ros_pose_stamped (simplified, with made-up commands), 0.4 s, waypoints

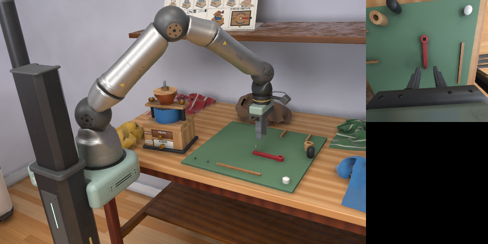R 415 -423 104, 0 1 -100, -100 4 0, 30. Base. Camera -669 -827 649, 76 52 -39, 53 -84 -8
pose: {position: {x: 0.4153, y: -0.4230, z: 0.1036}, orientation: {x: -0.694, y: 0.719, z: 0.003, w: 0.001}}
gripper: {position: 0.0301}
base: {forward: 0.0000, left: 0.0000, turn_left: 0.000}

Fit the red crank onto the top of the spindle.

pose: {position: {x: 0.4183, y: -0.4587, z: 0.0654}, orientation: {x: -0.675, y: 0.737, z: 0.000, w: 0.004}}
